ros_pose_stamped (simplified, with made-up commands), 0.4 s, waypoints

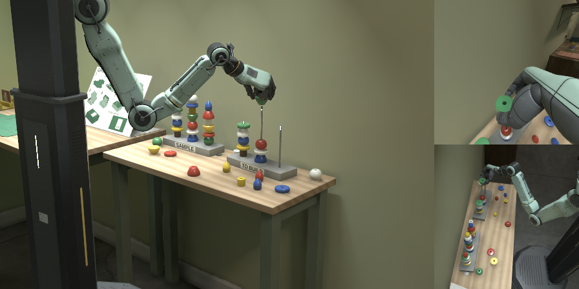R 553 -376 295, 56 21 -80, 35 -94 0, 28, tips 19 24 148, 20 86 150, 8 54 76, -13 51 68. Camera -1238 -1545 738, 76 59 -28, 61 -79 0
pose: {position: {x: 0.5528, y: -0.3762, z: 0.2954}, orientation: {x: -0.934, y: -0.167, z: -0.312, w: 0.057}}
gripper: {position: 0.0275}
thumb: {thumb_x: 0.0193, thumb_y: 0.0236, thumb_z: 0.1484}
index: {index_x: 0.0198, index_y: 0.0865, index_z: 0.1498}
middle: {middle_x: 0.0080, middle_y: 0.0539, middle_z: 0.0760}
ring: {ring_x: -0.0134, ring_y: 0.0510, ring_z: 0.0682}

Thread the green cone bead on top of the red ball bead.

pose: {position: {x: 0.5579, y: -0.3750, z: 0.2283}, orientation: {x: -0.933, y: -0.167, z: -0.313, w: 0.056}}
gripper: {position: 0.0123}
thumb: {thumb_x: 0.0212, thumb_y: 0.0390, thumb_z: 0.1457}
index: {index_x: 0.0219, index_y: 0.0707, index_z: 0.1467}
middle: {middle_x: 0.0080, middle_y: 0.0534, middle_z: 0.0762}
ring: {ring_x: -0.0133, ring_y: 0.0502, ring_z: 0.0685}
